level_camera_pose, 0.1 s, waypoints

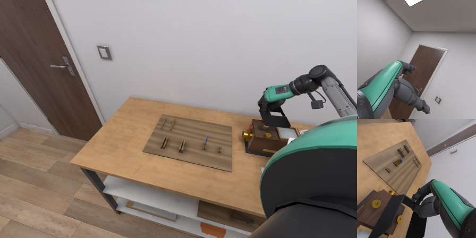R 400 419 543, 13 94 31, -97 5 24, 0, tips 15 39 124, 24 51 125, 6 53 124, -10 43 56, -22 42 51. L -586 -16 16, 27 15 95, 84 44 -31, 96, tips 15 12 123, 21 -106 124, 4 -106 125, -13 -107 122, -28 -104 102. Base. Head -30 41. Camera 665, 0 66 75, 100 0 0
R600605386513594531403505524000t500500500i500500500m500500500r500500500l500500500 L353496254527515595584544469096t500500500i500500500m500500500r500500500l500500500 B500500500 E500500

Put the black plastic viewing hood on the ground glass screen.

R612608381513594530403506524000t501512496i498495498m500496498r500499500l501500500 L353496254527515595585544469096 E501499
